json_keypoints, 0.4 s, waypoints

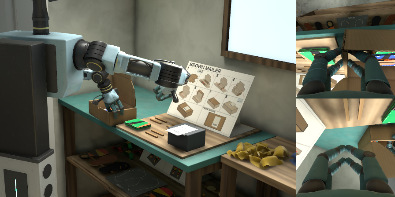R 559 -322 985, 47 61 -64, -79 61 0, 0, tips 19 -7 131, 19 6 130, -19 7 130, -19 -6 130. L 434 -151 904, 26 -28 -93, 62 78 -7, 3, tips 19 10 129, 19 -9 130, -19 -9 130, -19 10 130. Base. Camera -1335 -968 1561, 90 34 -28, 35 -93 2
{"right": {"points": [502.9, -394.5, 1062.1, 567.1, -327.7, 985.1, 551.3, -315.5, 985.1], "thumb": [18.7, -6.8, 130.6], "index": [18.6, 6.3, 130.0], "middle": [-18.6, 6.6, 130.3], "ring": [-18.6, -6.5, 130.2]}, "left": {"points": [402.9, -117.0, 1014.8, 440.6, -141.6, 902.9, 426.5, -159.5, 904.5], "thumb": [18.6, 10.1, 129.5], "index": [18.6, -9.0, 129.6], "middle": [-18.6, -8.8, 129.8], "ring": [-18.6, 10.4, 129.8]}, "base": [0.0, 0.0, 0.000]}

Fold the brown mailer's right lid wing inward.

{"right": {"points": [503.4, -393.8, 1061.9, 567.6, -327.1, 985.0, 551.8, -314.8, 985.0], "thumb": [18.7, -4.4, 129.1], "index": [18.6, 2.6, 128.6], "middle": [-18.6, 2.9, 128.9], "ring": [-18.6, -3.3, 128.8]}, "left": {"points": [421.2, -130.5, 1014.8, 460.8, -151.7, 903.1, 450.5, -168.7, 904.4], "thumb": [18.6, -10.9, 117.5], "index": [18.6, 23.9, 105.6], "middle": [-18.6, 24.1, 105.9], "ring": [-18.6, -22.4, 106.9]}}
